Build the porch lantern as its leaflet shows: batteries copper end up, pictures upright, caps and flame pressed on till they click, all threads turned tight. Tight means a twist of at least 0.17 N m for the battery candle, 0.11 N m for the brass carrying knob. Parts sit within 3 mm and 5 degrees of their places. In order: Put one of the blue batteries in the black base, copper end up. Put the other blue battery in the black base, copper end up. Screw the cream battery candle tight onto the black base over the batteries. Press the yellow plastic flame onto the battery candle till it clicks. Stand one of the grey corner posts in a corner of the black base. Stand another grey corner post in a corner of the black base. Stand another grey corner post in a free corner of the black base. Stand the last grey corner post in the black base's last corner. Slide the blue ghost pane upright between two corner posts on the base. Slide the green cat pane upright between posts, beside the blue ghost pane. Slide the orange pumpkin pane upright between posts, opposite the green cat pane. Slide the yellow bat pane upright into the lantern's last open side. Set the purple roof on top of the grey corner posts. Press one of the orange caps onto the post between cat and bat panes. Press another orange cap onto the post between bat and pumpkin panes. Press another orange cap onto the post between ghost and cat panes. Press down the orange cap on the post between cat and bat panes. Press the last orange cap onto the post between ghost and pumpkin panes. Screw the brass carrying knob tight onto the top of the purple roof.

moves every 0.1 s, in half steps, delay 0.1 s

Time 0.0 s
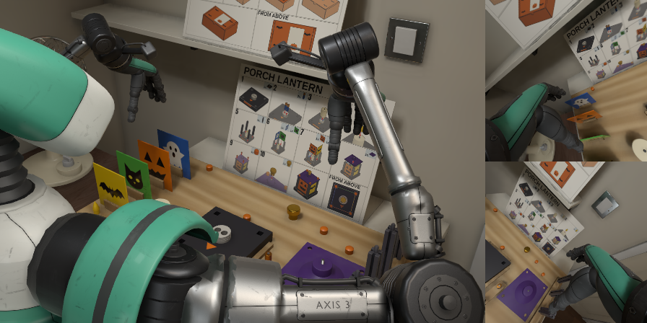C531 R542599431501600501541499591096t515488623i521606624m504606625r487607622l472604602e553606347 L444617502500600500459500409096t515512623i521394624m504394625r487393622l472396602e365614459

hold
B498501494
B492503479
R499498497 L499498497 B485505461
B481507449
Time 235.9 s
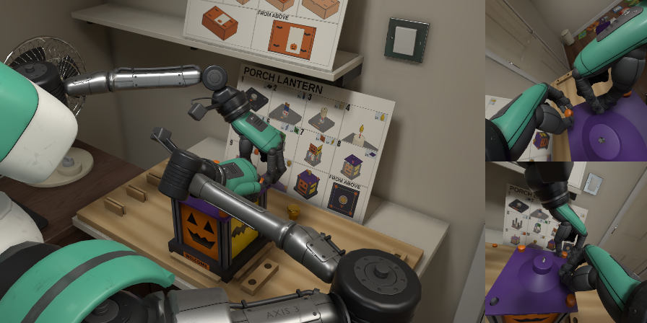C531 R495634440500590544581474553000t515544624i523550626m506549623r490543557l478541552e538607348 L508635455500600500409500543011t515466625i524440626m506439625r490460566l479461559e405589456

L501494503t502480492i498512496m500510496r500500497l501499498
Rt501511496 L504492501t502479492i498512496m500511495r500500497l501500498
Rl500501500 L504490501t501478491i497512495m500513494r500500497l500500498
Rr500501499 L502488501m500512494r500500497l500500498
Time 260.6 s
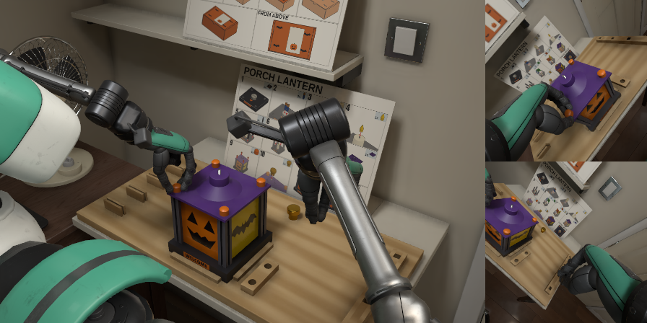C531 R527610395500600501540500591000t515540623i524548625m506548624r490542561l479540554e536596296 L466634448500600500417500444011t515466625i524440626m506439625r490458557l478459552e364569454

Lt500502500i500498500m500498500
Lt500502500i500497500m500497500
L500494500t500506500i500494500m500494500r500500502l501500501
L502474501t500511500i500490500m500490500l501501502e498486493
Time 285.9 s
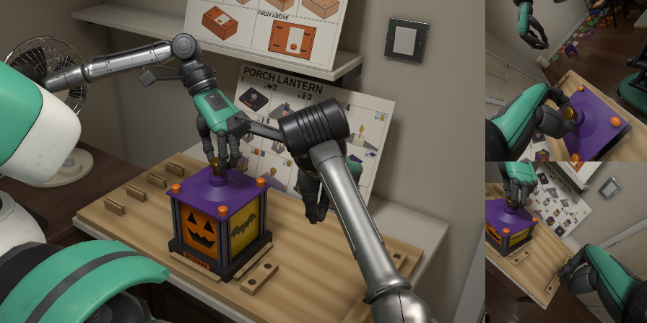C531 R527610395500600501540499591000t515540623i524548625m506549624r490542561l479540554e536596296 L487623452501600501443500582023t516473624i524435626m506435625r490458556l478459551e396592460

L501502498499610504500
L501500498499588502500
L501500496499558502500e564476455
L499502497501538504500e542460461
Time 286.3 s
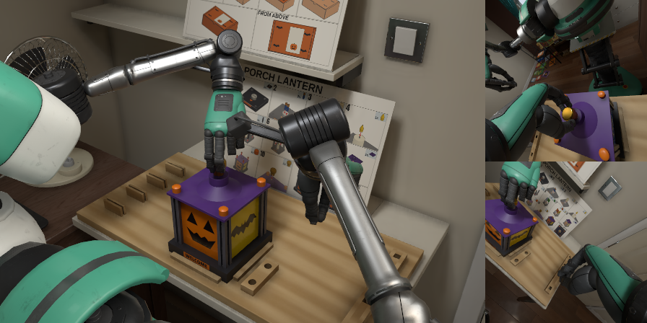C531 R527610395500600501540499591000t515540623i524548625m506549624r490542561l479540554e536596296 L487623452501600499513501599023t516473624i524435626m506435625r490458556l478459551e418590450

Ri500502500 L499502497501532503500e536446459
L500500500502522501500e524460470
L502500501502510501500
hold
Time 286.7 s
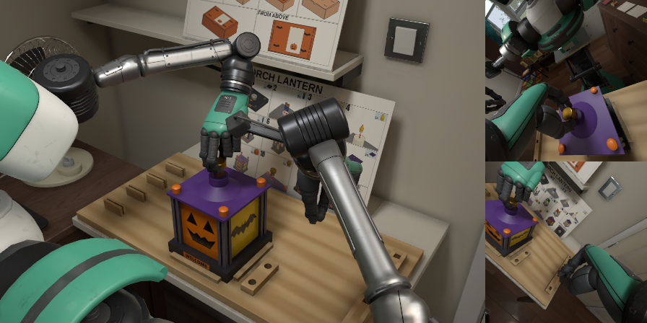C531 R527610395500600501540499591000t515540623i523548625m506549624r490542561l479540554e535595296 L487623452501600500536500593023t516473624i524435626m506435625r490458556l478459551e425581442

Ri501502500
hold
hold
Lt501482495m500507497r499499499
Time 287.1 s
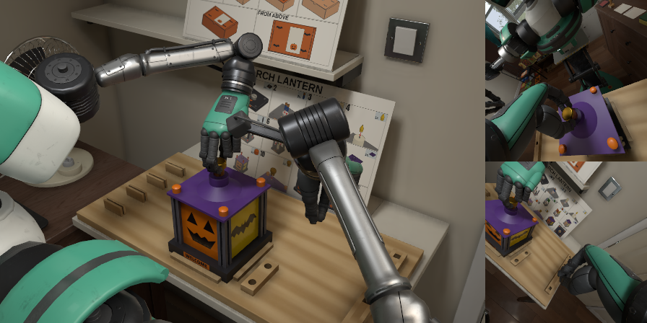C531 R527610395500600501540499591000t515540623i523548625m506549624r490542561l479540554e536596296 L487623452500600500538500593023t516473624i524435626m506435625r490458556l478459551e425581442

L499500502t500492498i499505499m500503499
Lt500501500i500499500m500499500r500501500
L500500500500494500500i500499500r501501500
L500500500500472500500t500501500i500498500m500498500
L497500501500448500500t500502500i500498500m500498500e442500543
L497500501500420500500t500504500i500497500m500496500
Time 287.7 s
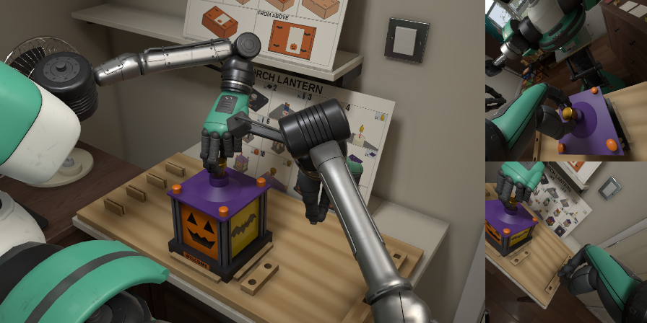C531 R527610395500600501540499591000t515540623i523548625m506549624r490542561l479540554e536596296 L488623452500600500529500596027t515475624i524432626m506433625r491458556l478459551e423580444

L497500501500400500500t500504500i500495499m500496500r500501502l500500503e390508564
L498498499499392497500t500502500i500497499r499501506l500501503
L498496499499390497500r499501505l501502506
L499494497499390497500e393466519
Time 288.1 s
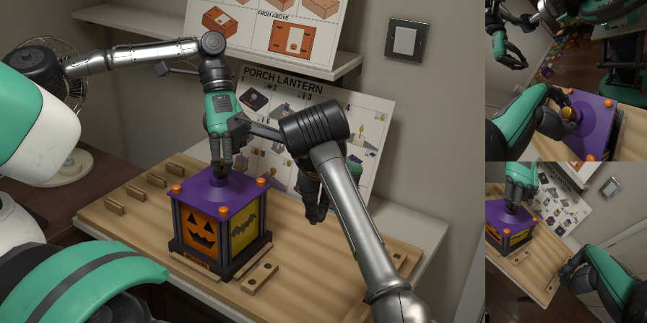C531 R527611395500600501540500591000t515540623i523548625m506549624r490542561l479540554e536596296 L487624452499600501474499596034t515478624i524429625m506429625r491459557l478459553e403581456

L497496495499392497500r500499504l500500503
L497496495501392498500l500500502e423436486
L499500497501394498500r500500502l500500502e447418469
L501498498501400498500r500500502
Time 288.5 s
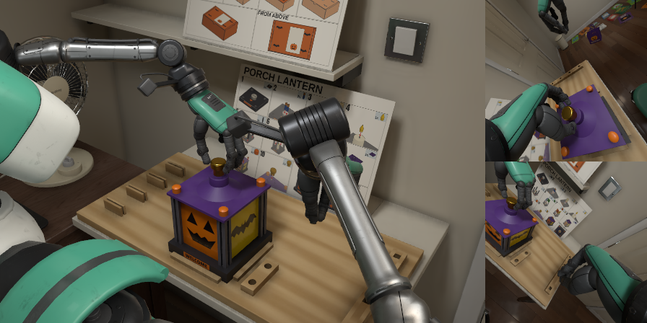C531 R527610395500600501540499591000t515540623i523548625m506549624r490542561l479540554e536595296 L487623452499600500408499540035t515479624i524428625m506428625r490459564l478460558e383572457

L501500496501404498500r500501501e503392430
L501500496501404498500r500501501
L501498498502404501500
L499498502502402501500e561426408
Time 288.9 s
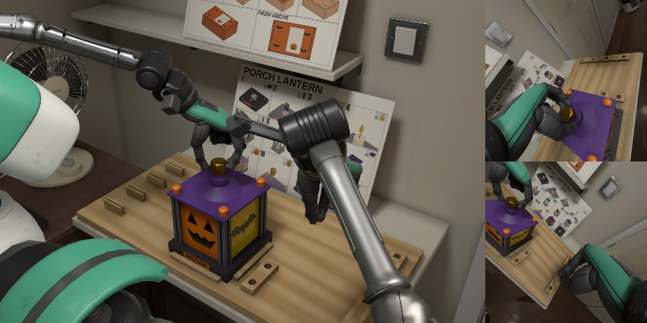C531 R527610395500600500540500591000t515540623i523548625m506549624r490542561l479540554e536595296 L487623451499600499405499470035t515479624i524428625m506428625r490460566l478461559e383550443

L499498502502396501500e562468444
L499498502502392501500e566504483
L501500503502390501500e572532510
L504498501504390501500e581550521
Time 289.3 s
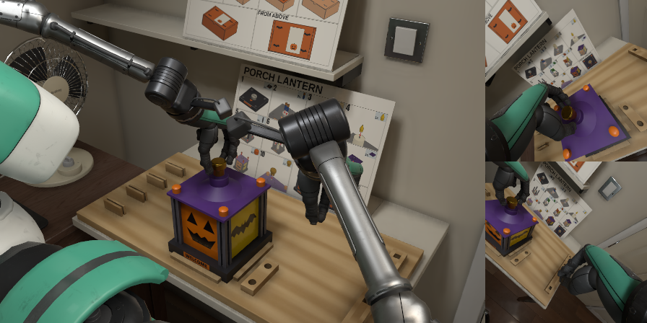C531 R527610395500600501540499591000t515540623i523548625m506549624r490542561l479540554e536595296 L487623451500600499451499413035t515479624i524428625m506428625r490460566l479461559e395542431

L503500499501390503500e586568527
L501500498501390503500e587564511
L500502500501390503500
L501500498501392503500e579560487
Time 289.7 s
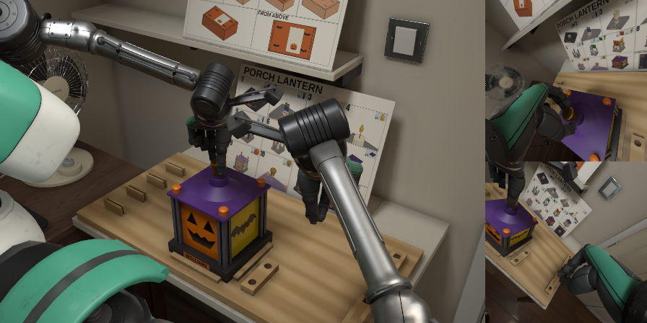C531 R527610395500600501540499591000t515540623i523548625m506549624r490542561l479540554e536595296 L487623452500600499528499404035t515479624i524428625m506428625r490460566l479461559e412554436

L501500498499392502500e570578499
L498502499499398502500e563556480
L497504501499412502500e554520454
L500498500500438500500e541500450
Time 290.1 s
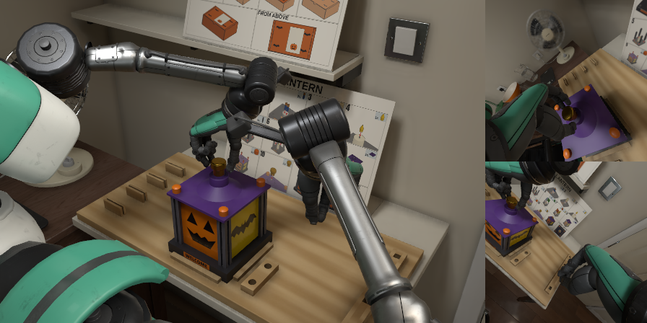C531 R527610395500600501540500591000t515540623i523548625m506549624r490542561l479540554e536596296 L487623452500600499588500452035t515479624i524428625m506428625r490460566l479461559e427566433

L501494498500470500500
L501498498500492500500
hold
L499500502
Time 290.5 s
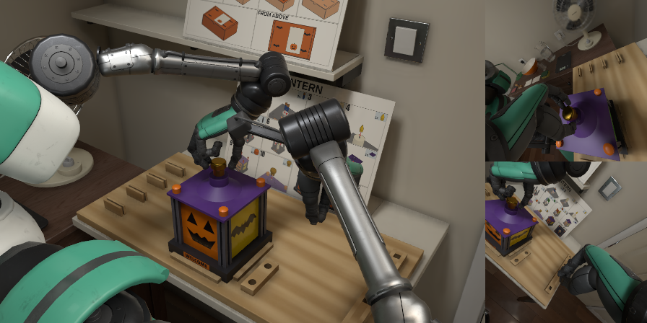C531 R527610395500600501540499591000t515540623i523548625m506549624r490542561l479540554e536595296 L488623451499600499598500479035t515479624i524428625m506428625r490460566l479461559e432567426

hold
Lt500499500i499501500m500502500
Lt500495500i499506500m500505500
Li500509500
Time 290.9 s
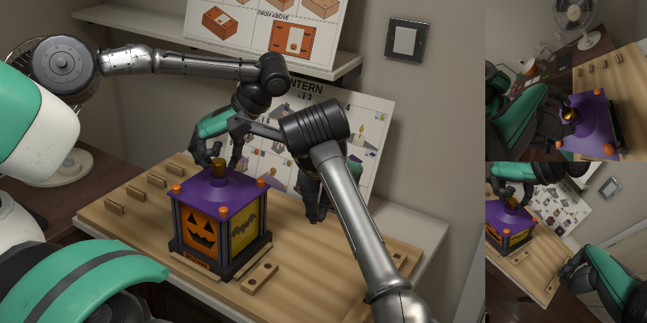C531 R527610395500600501540499591000t515540623i523548625m506549624r490542561l479540554e536595296 L488623452500600499598500479034t515478624i524428625m506429625r490460566l479461559e432567426

Lt500496500i500504500m500505500
Lt500496500i500499500m500505500
Lt500495499i499502499m500502499
L501500498500502500500t501488497i499507498m500505497r500500497l500500498
L501500498500522500500i499506499l501500497e487490508
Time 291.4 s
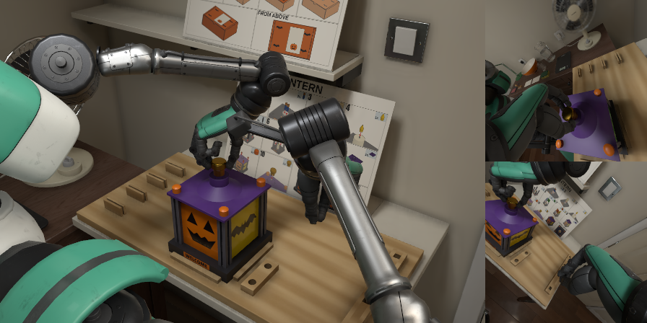C531 R527610395500600501540499591000t515540623i523548625m506549624r490542561l479540554e536595296 L488623452500600499598500479026t515474624i524432625m506433626r490460566l479461559e432567426

L498500499500548500500t501488497i499507499m500506498r500500497e469484526
L498500499500574500500t500489497r500500497l501499498e454488546
L498500499500596500500t500488497m500507498r500500497l500500498e439486554
L500500500501606498500t500486496i499508498m500507497r500500497l500500498
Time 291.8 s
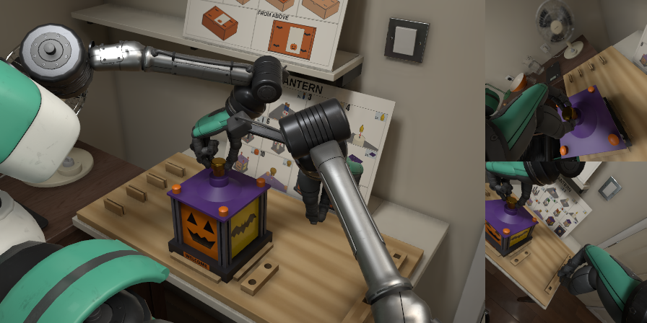C531 R527610395500600501540499591000t515540623i524548625m506549624r490542561l479540554e536595296 L487623451499600499586500449024t516473624i523433625m506434625r490460562l479460556e427565431

L500500500501608498500t500483495i499509497m500508497r500500497l500500498
L499500497500608500500t500482495l500499498
L499500497500608500500r500499498l500499498
L498500499500608500500r500499498l500499498
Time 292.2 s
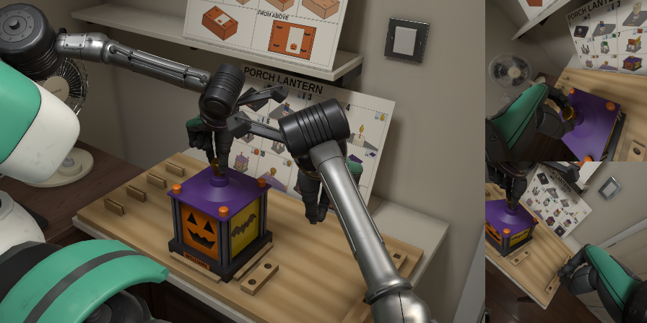C531 R527610395500600501540499591000t515540623i524548625m506549624r490542561l479540554e536595296 L487623451500600500524500403023t515473624i523434625m506434625r490460559l479460553e411560441

L497500501500608500500
L497500501500608500500e406526544
L498500499498608499500r499499499l500499499
L498500499497606501500
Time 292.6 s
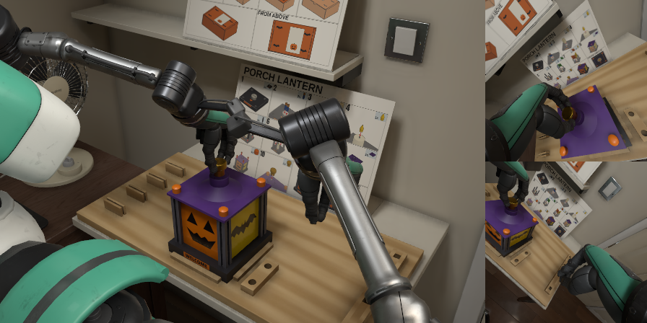C531 R527610395500600501540499591000t515540623i524548625m506549624r490542561l479540554e536595296 L487623451499600500447500415023t515472624i523434625m506434625r490459557l478459552e392563451

Ri500501500 L497500501498604499500e440552529
L499500502498602499500r500498500
L501500503498598499500
L501500503498598499500
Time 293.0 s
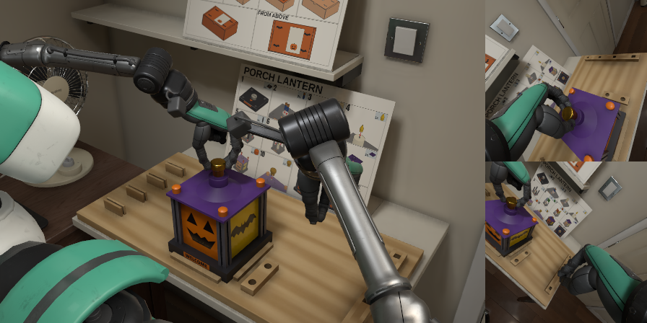C531 R527610395500600501540500591000t515540623i523547625m506549624r490542561l479540554e536596296 L487623451499600501403499477023t515472624i523434625m506434625r490458556l478458551e379573457

L499500502498602499500
L499500502497604501500
L502500501497608501500
L503500499497610501500e592528487
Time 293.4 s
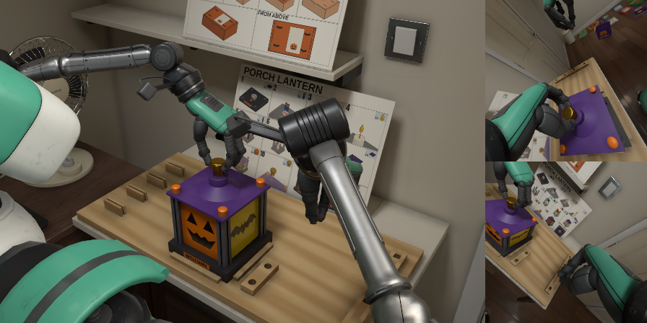C531 R527610395500600501540499591000t515539623i523547625m506549624r490542561l479540554e536596296 L487623452500600502412499548023t515472624i523434625m506434625r490457556l478458551e385586461

Ri501502500 L501500498497610501500
L501500498497610503500
L501500496499610504500e620496446
L501500496499596502500
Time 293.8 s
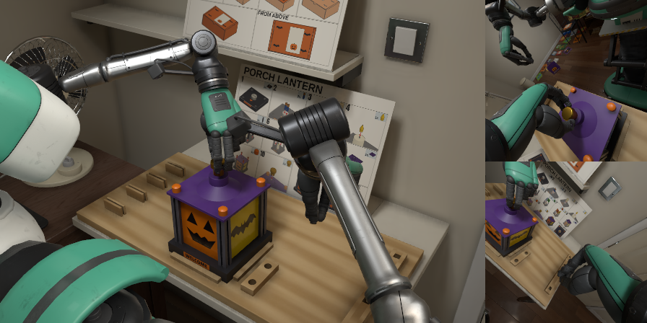C531 R527610395500600501540499591000t515539623i523547625m506549624r490542561l479540554e536595296 L487623452501600501473500596023t515472624i523434625m506434625r490457556l478458551e406591456

L501500496499566504500e571484449
L499500496499544504500e549468459
L497502497501536503500e535450461
L498500499501526503500t501486496i499507499m500507498r500500499e530456463
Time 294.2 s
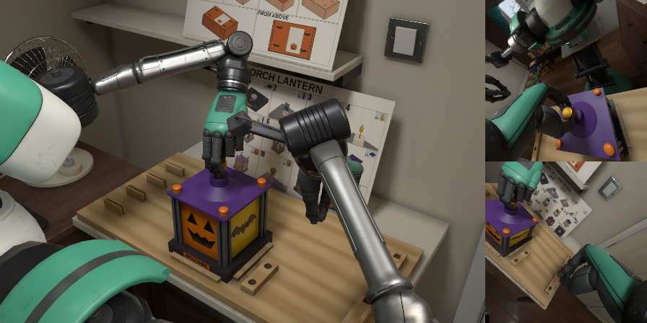C531 R527610395500600501540499591000t515539623i524547625m506549624r490542561l479540554e536595296 L488623452501600499526501597023t515472624i523434625m506434625r490457556l478458551e422586446

Lt501488496i500506499m500506498
L500500500500504500500t501489497m500505498
Lt501486496i499507498m500506498
Lt500488497i499506498m500505498
